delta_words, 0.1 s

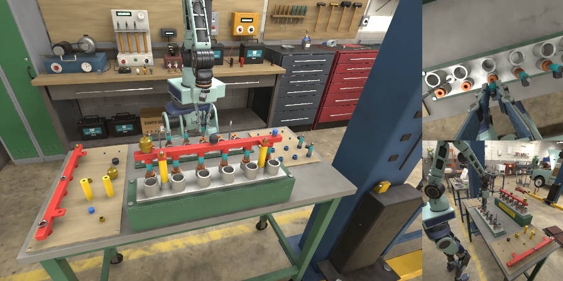R -23 455 828, 0 100 0, -96 0 -26, 15. Base. Camera 567, 1 54 84, 100 -3 0

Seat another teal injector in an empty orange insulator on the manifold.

R down 1 cw 1 close 15
